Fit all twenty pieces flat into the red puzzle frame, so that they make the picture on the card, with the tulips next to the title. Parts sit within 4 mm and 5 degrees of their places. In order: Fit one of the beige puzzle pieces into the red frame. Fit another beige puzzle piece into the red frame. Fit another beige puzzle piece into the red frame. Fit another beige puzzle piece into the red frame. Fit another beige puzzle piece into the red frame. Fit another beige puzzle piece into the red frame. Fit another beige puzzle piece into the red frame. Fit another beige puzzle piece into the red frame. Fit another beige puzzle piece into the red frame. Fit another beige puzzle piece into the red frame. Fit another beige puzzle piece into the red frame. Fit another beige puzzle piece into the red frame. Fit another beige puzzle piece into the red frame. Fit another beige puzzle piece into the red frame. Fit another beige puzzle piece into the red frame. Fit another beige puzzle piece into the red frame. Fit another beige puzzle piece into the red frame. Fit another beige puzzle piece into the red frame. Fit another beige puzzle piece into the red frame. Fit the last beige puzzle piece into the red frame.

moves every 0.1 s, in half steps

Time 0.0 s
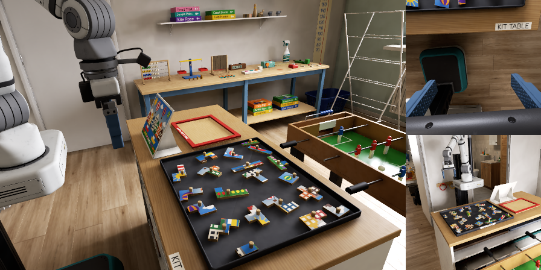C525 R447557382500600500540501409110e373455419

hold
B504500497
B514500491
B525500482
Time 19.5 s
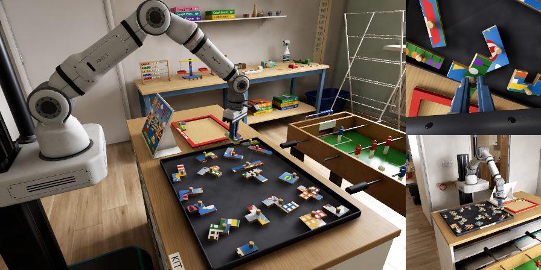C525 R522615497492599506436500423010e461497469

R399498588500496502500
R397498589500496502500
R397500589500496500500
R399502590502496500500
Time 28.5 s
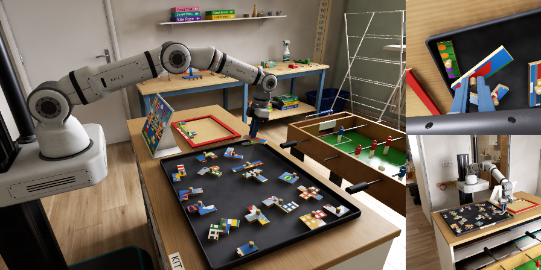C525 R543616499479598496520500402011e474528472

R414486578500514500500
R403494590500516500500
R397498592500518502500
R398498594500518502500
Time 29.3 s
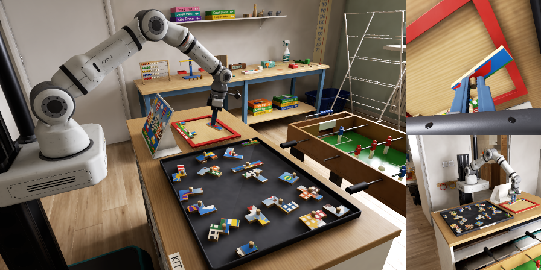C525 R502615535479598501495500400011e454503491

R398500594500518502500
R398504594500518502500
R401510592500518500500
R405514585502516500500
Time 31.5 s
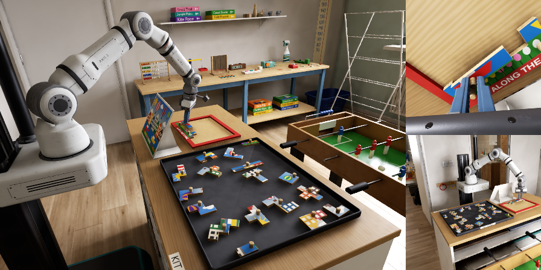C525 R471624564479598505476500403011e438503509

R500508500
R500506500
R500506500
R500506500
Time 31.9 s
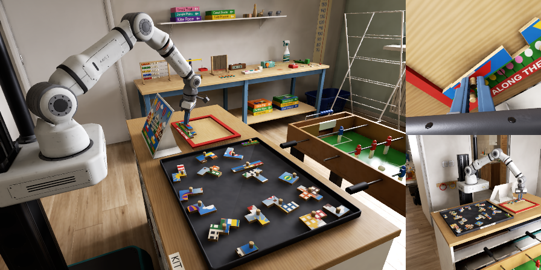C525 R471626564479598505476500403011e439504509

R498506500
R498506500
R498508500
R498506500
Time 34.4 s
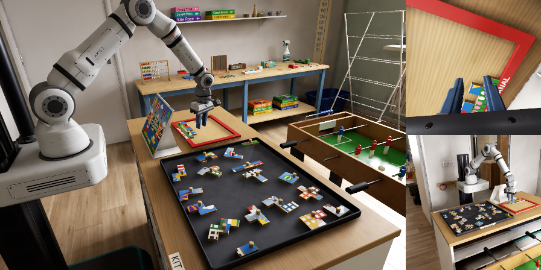C525 R493618528489599510428500430029e446491488

R572500377493552495500
R573498379493552495500
R573500379493552495500
R573500379492552497500
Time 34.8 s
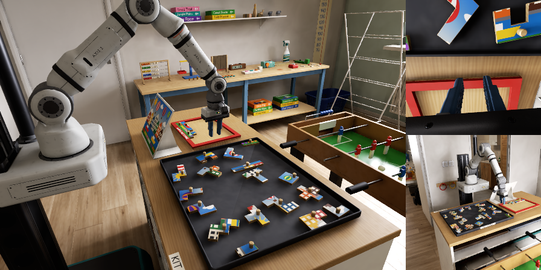C525 R508617503496600509408499461029e452489475

R572502377492552497500
R574504377492552499500
R575506379492552499500
R571510384492552499500
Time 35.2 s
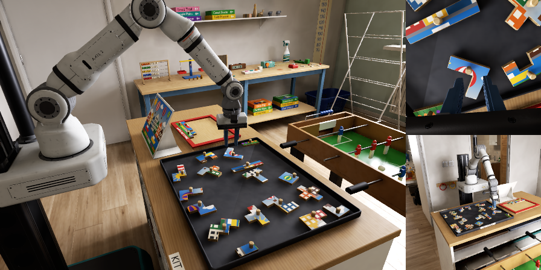C525 R523618479498600504400499496029e459492462

R564516391492548499500
R554518408494540499500
R541518430496530501500
R525514458496518501500
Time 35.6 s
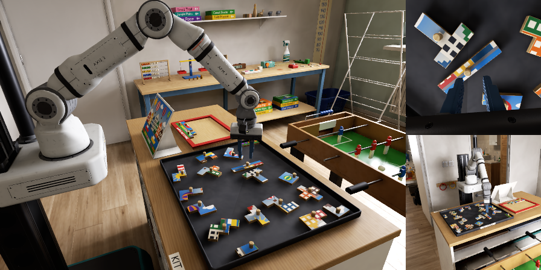C525 R533622462499600501403498523029e466499453

R513508480498508500500
R505504493
hold
hold
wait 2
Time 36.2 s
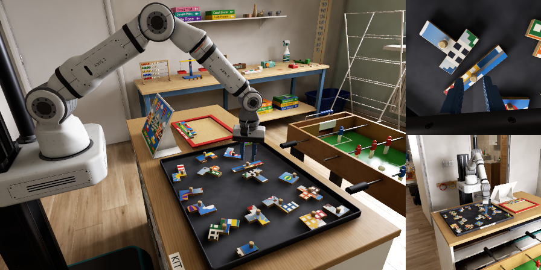C525 R534623460499600501403499524029e467501452

R498508502
R499516504500502498500
R499524504
R498524502
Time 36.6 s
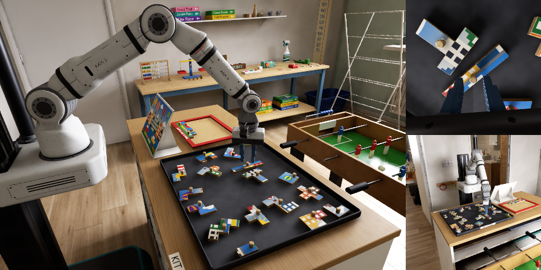C525 R534626461500600500403499525029e468502452

R498520500
R500514500
hold
hold
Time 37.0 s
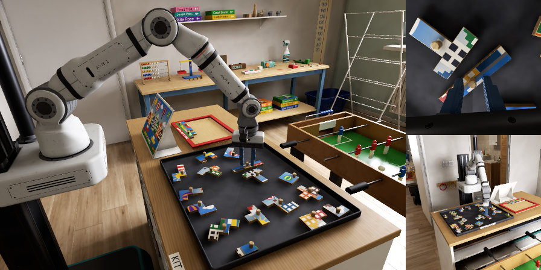C525 R534629461499600500403499525029e469504453

hold
R500498500500500500472
hold
hold
hold
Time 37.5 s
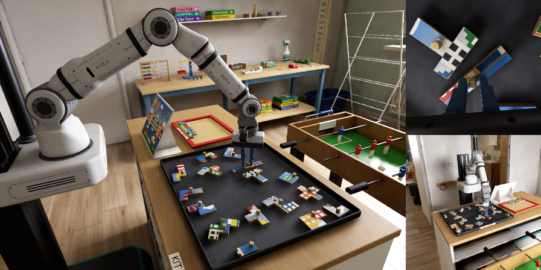C525 R534629461499600500403499525013e469504453

hold
hold
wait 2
R500492498
R500482498
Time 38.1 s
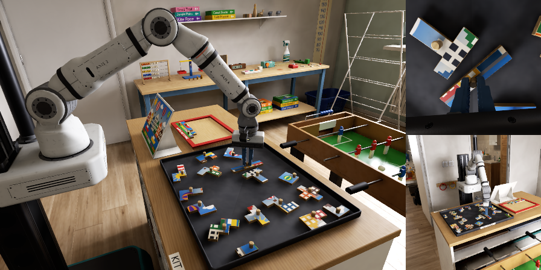C525 R534629461500600500403499525010e469504453

R498468500
R497460504500498500500
R492454513500494500500
R484454528500488500500
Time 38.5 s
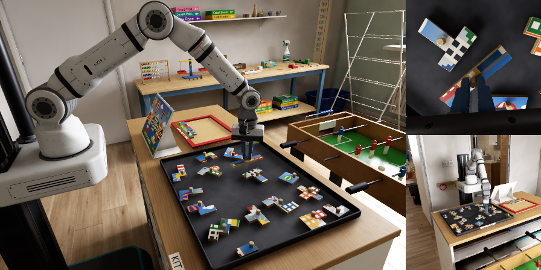C525 R534621462500600500403500524010e466499453

R471462554500476500500
R458474580500466502500
R447488604500456502500
R439496617500452500500
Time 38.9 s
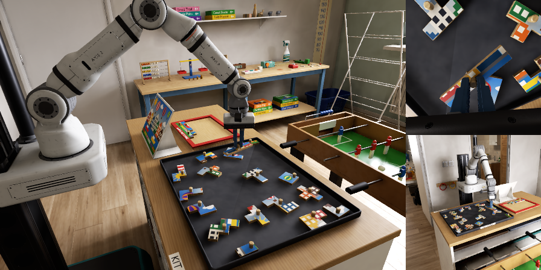C525 R526615476499600500400499502010e460493461

R434498622500448500500
R432498624500448500500
R434500624502448502500
R434500624502448502500
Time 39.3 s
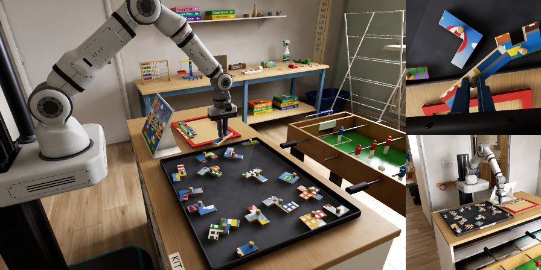C525 R512615501499600500406499466010e453490474

R436500624502448500500
R434500624500446500500
R434500624500446500500
R434500624500448502500
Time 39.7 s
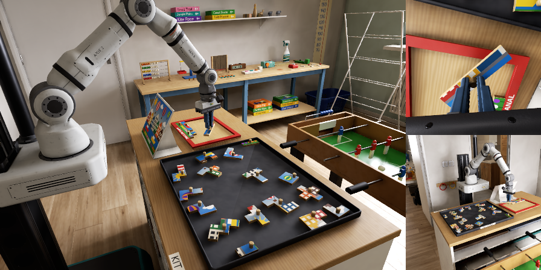C525 R499615526499600500425499434010e445490488

R434502624502448502500
R436504622502448502500
R437510617502450500500
R440512611500452500500
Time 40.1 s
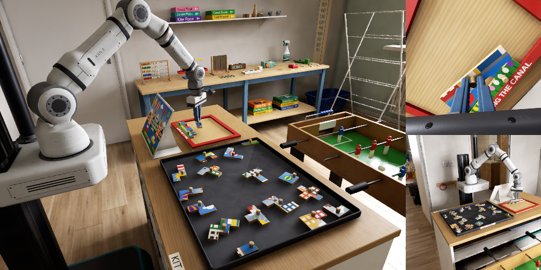C525 R487616547499600500450499413010e438494501

R450516593500460500500
R461514572502470500500
R477512541502482502500
R489508522
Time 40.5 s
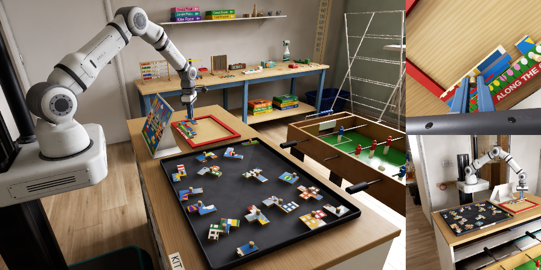C525 R477619566499600500475500403010e434500510

R497506506500498500500
hold
hold
hold
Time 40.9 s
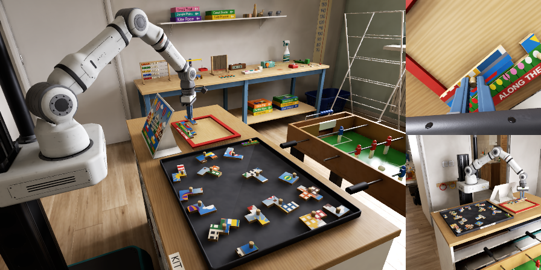C525 R476620566499600500476500403010e434501510

hold
R500502500
R500506498
R500510498
R500510498
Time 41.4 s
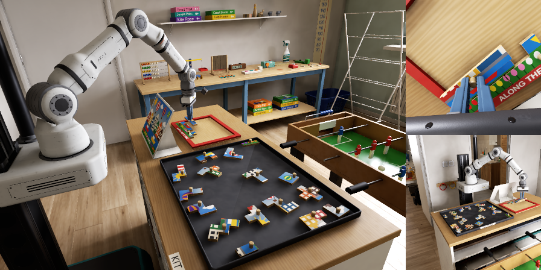C525 R476622566499600500476499403010e434501511

R500510500
R500512500
R500512500
R500512500
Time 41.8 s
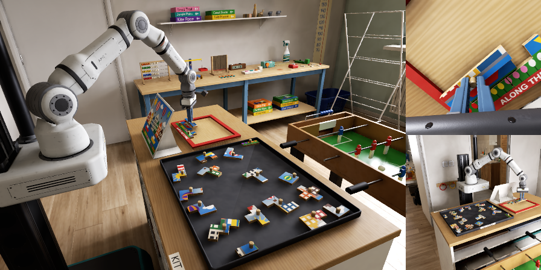C525 R476624566499600500476500403010e434503511

R498510500
R498508500
R500506500
R500506500
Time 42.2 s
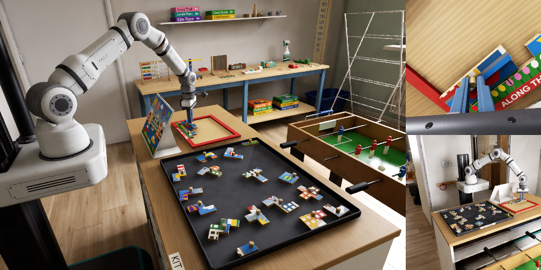C525 R476626566499600500476499403010e435504512

R500506500
R498506500
R498506500
R498508500
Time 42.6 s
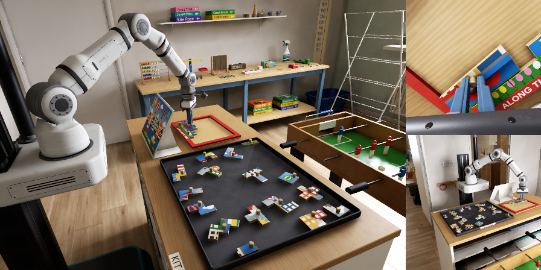C525 R476627566499600500476500403010e435505512

R498506500
hold
hold
R500500500500500500510
R500500500500500500509
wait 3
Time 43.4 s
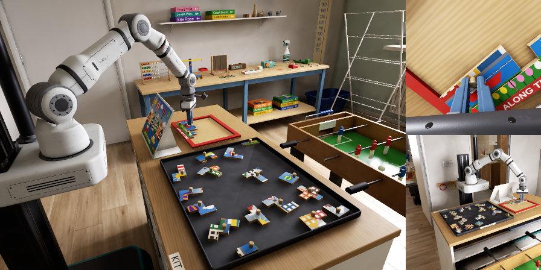C525 R476628566499600500476500403010e435505513

hold
hold
hold
hold
R500494500
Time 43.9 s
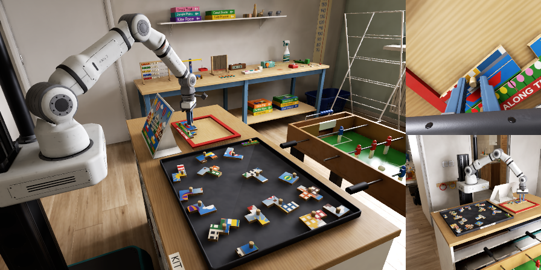C525 R476628566499600500476500403019e435505512

R500486500
R500476498
R501468496
R506464485500502500500
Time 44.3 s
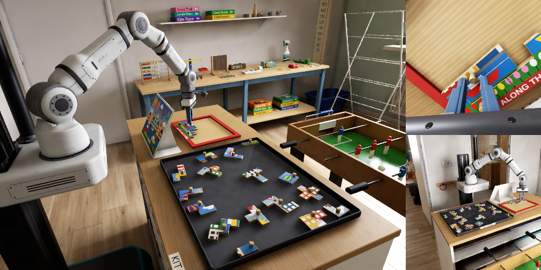C525 R476624566499600500476500403019e434502511

R510464468500506502509
R520472441500512502500
R531480415500516502500
R540490390501520504500
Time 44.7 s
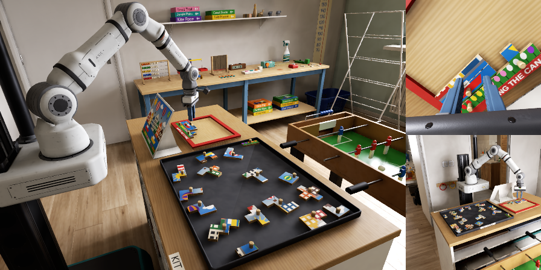C525 R480618555498600500469500405028e436495504

R544496377501524504500
R543500369501526504500
R543498367501526504500
R541498367501526504500
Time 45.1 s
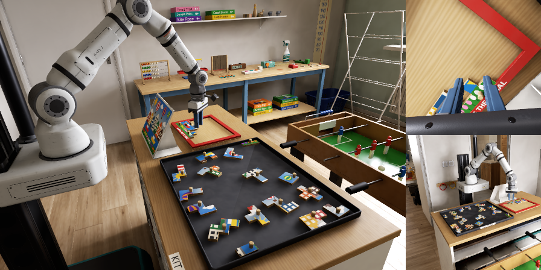C525 R488618533495600502455499411028e443489490

R540500365503526504500
R538500366502524502500
R537500366500524502500
R535500366501526504500
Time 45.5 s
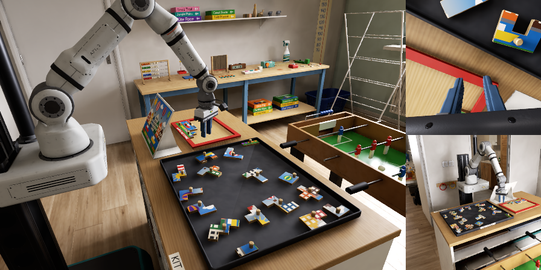C525 R497617503494600505438500421028e449485475

R535500366503526504500
R534500364502526502500
R532500365500524502500
R530500365500526502500
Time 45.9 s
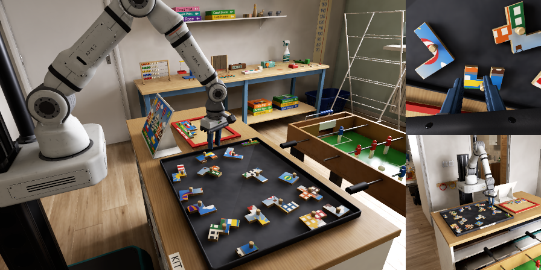C525 R504617476493599508425500434028e454485459

R528500365502526502500
R528500363502526502500
R526500363502524502500
R524500364502524502500
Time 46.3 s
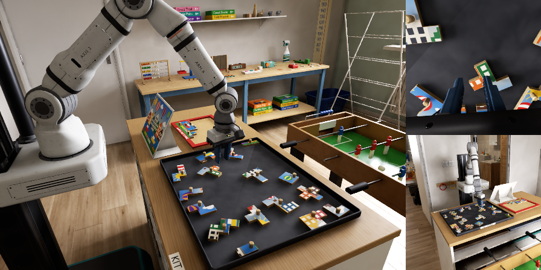C525 R510617448493599511414500449028e457486442

R524498364502526502500
R522500362502526502500
R520500362502526502500
R518500362502526502500
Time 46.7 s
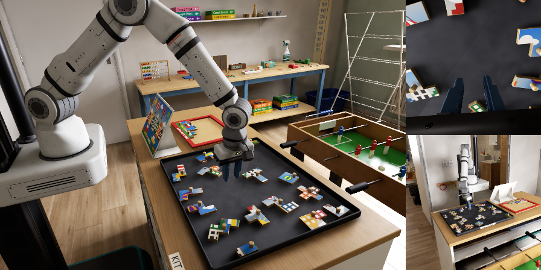C525 R515617421494599515406500465028e458490425

R518500362502526502500
R516502363502524502500
R516506363502524500500
R512510365502524500500
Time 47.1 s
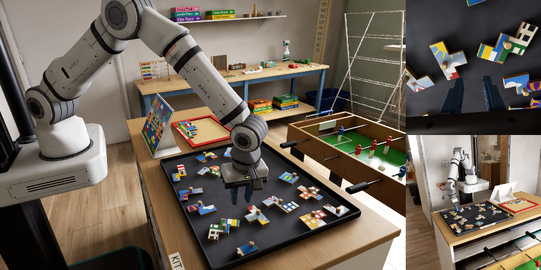C525 R519618393496598519402499482028e458497409

R511514373502524500500
R508516396502520500500
R505516421502514500500
R504512451500508500500
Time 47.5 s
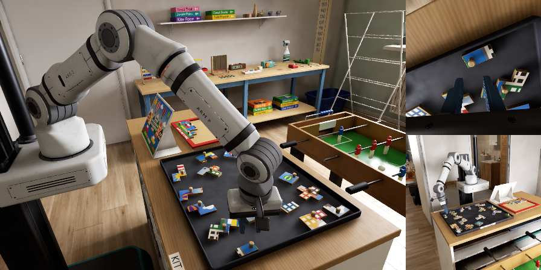C525 R521621373498598521400499495028e458507397

R503510475500504500500
hold
hold
hold
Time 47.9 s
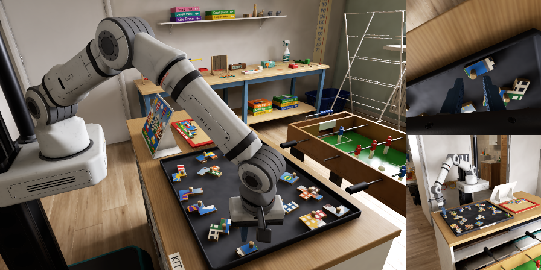C525 R521622368499598521400499498028e459509395

hold
hold
R498508502
R498516502
R498522502
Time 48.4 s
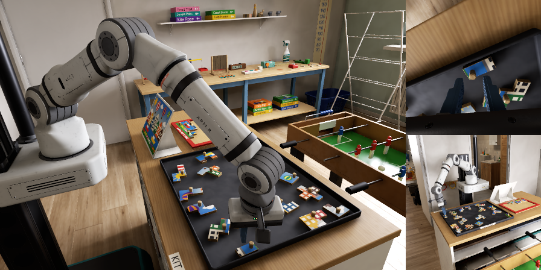C525 R521623368499598521400499498028e459510395

R500524502
R500520502
R500514500
R500506500
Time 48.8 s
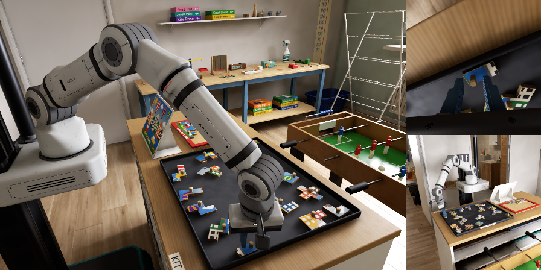C525 R521628369499598521400499498028e460512394

hold
hold
R500500500500502500472
hold
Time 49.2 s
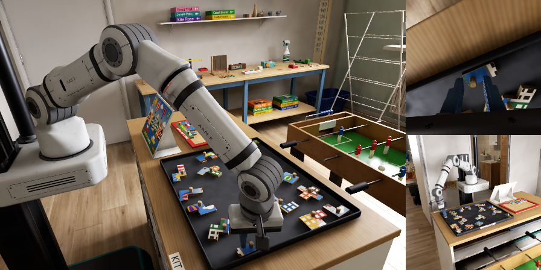C525 R521628369499598521400499498027e460512394

hold
hold
hold
hold
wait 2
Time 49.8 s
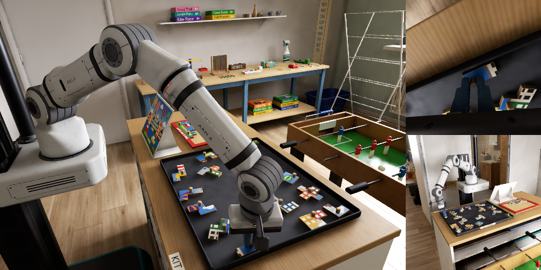C525 R521628369499598521400499498010e460512394

R500490500
R500482500
R500468500
R499460504500498500500
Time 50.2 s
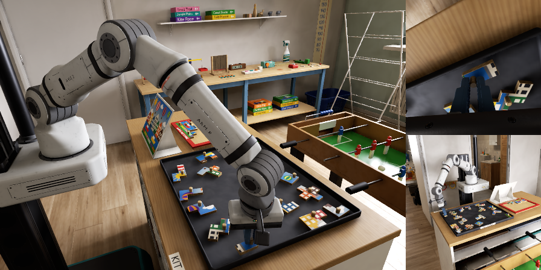C525 R521624369499598521400499498010e459510395

R498454516500492500500
R497456535500482500500
R494466563500468500500
R492476592500454500500
